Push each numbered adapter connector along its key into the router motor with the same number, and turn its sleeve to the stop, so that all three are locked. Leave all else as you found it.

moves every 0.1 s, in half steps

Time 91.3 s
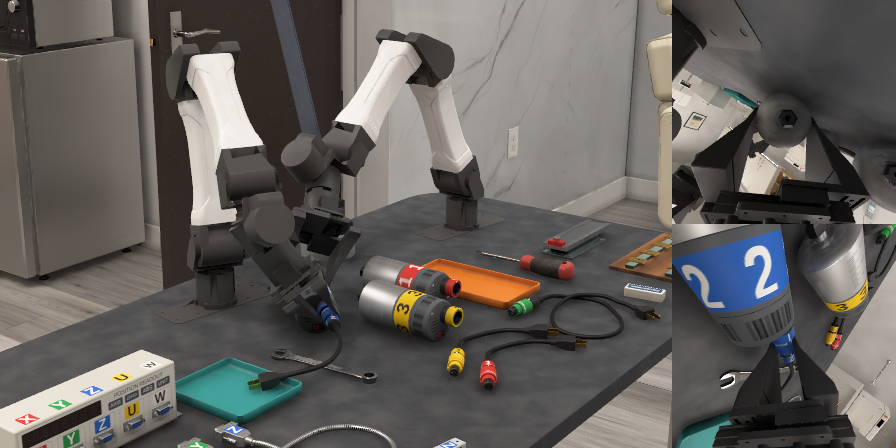C517 R500655635561579495579440513021 L482651672489556418592537512065

R499498493497504507500
R487508494499506523500
R473520497501508544500
R462522497498508565500
R456522496495508578500
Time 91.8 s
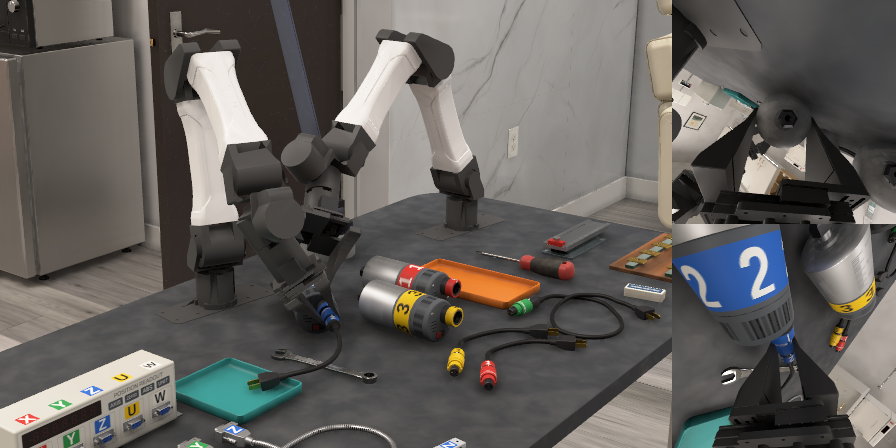C517 R499655635553585494584448514021 L482651672489556418592537512065

R450518494493508586500
R449514493489506591500
R445508492489508593500
R442502493485506596500
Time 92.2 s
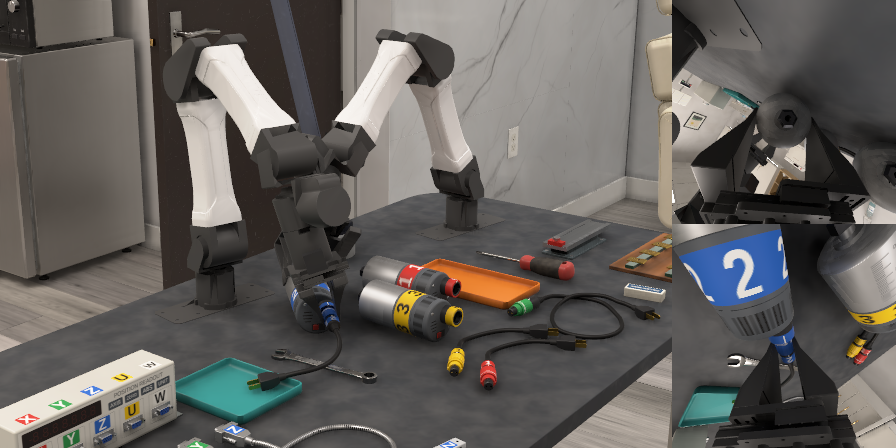C517 R498655634523597491596479517021 L482651672489556418592537512065

R440496492482506599500
R440488492481504601500
R441480490480502602500
R443476491480500602500
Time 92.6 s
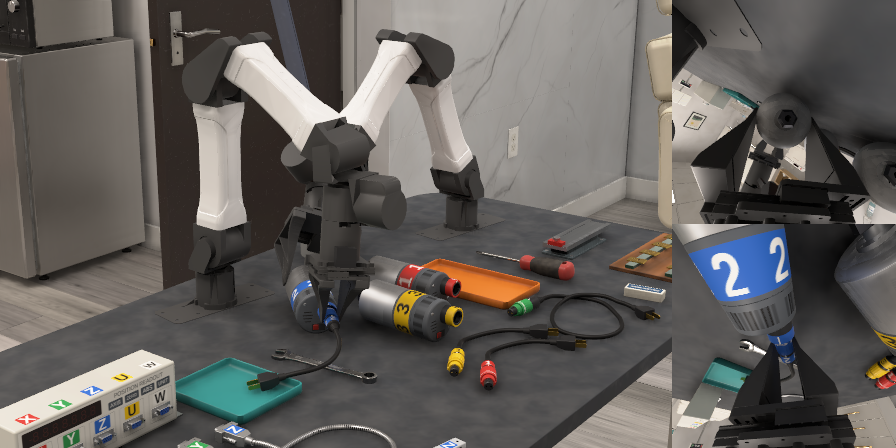C517 R497655634486598484597517519021 L482651672489556418592537512065

R452472490479498600500
R461472490479496595500
R476478481477494579500
R488488471477492560500
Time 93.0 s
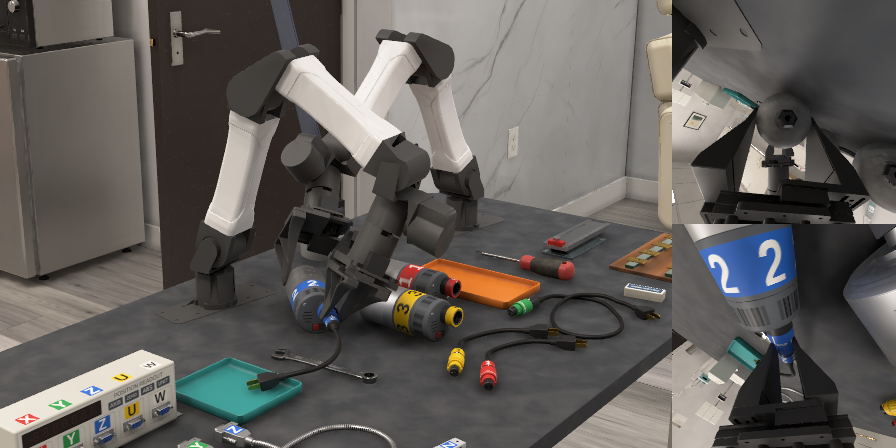C517 R496653633450583477582554519021 L482651672489556418592537512065

R500496459474492535500
R508504451475492518500
R505506467483494508500
R501508487493498506500
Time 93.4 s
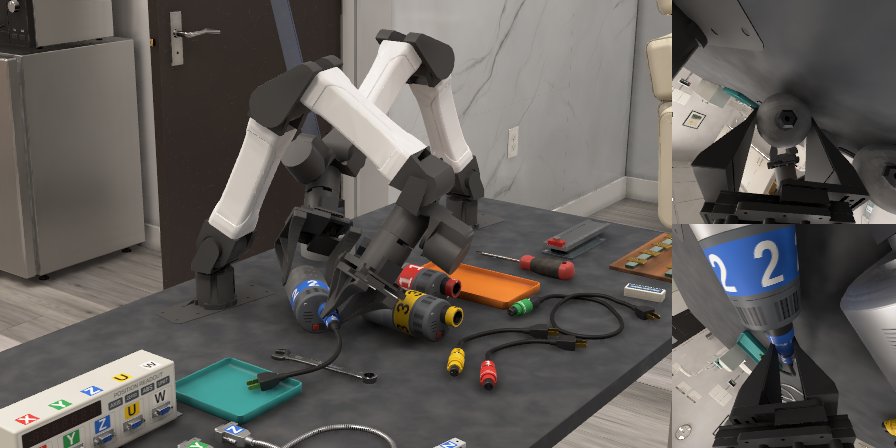C517 R496653633440576475574565518021 L482651672489556418592537513065

R501508492496498505500
R501508492
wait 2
R506512485491496516500
R511514479485494524500
R512516477485494526500 L499522506502502496500
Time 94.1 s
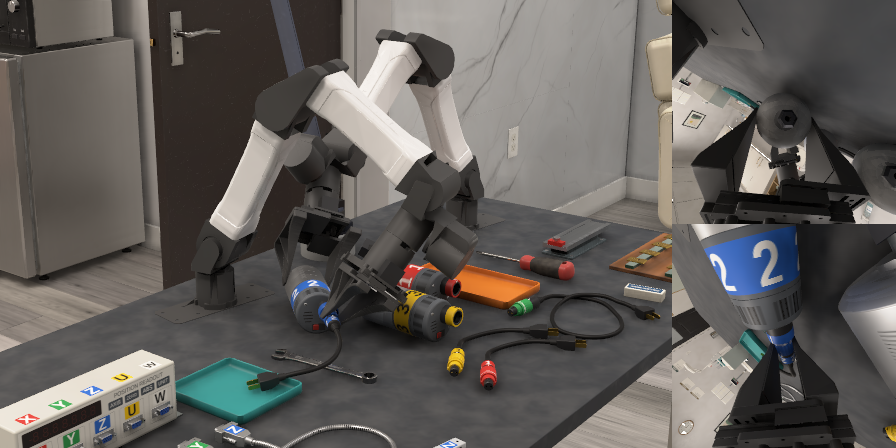C517 R496653633435572475570569518021 L482651672489556418592538513065

hold
hold
hold
R511518479487496499519 L499522506502504494510
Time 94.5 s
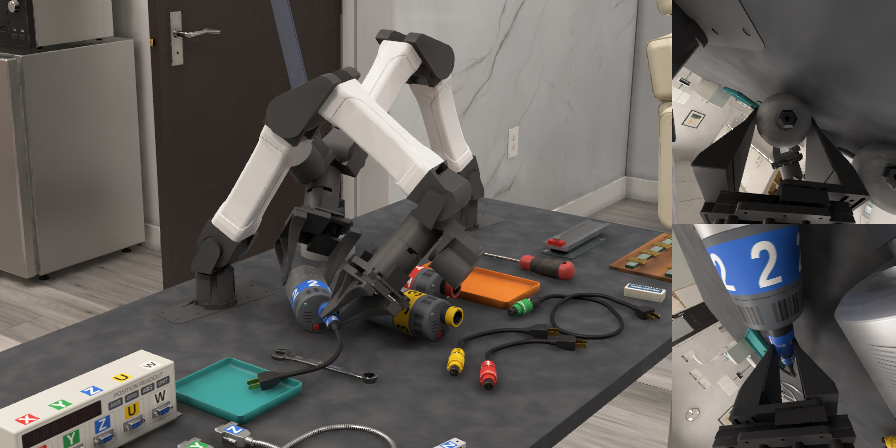C517 R496653633431568474566573518021 L482651672489556418592538513065

hold
hold
hold
hold
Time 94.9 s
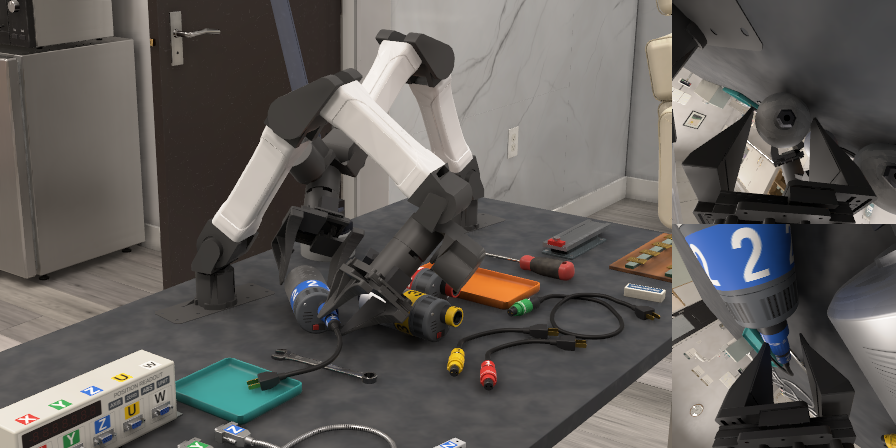C517 R496654631432567471566574516040 L482651672489556418592537513075

L502506505503502499500
L508482501502500501500
L518460503
L528442510505500498500
L539414517505494498500
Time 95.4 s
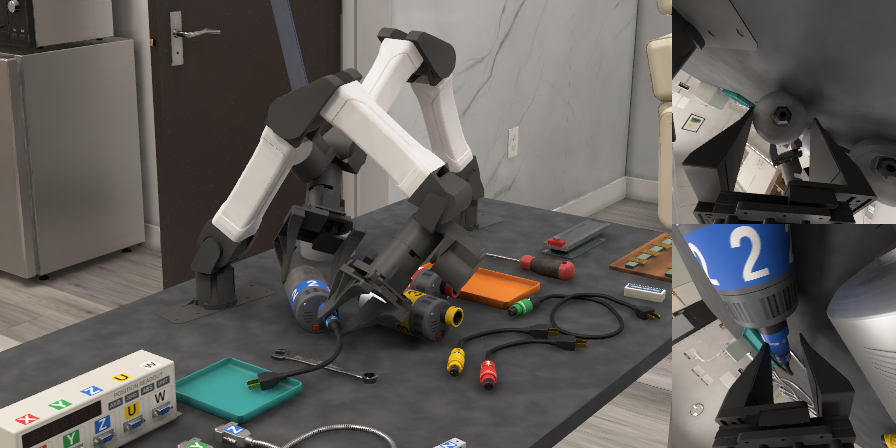C517 R496654631432567470566574516040 L484650673490557419592536514075

R508508492 L548390520504482500500
R509502499493500495500 L569378527504460502500
R509492508494504489500 L594376536502434505500
R517482516488504477500 L617404546499416506500
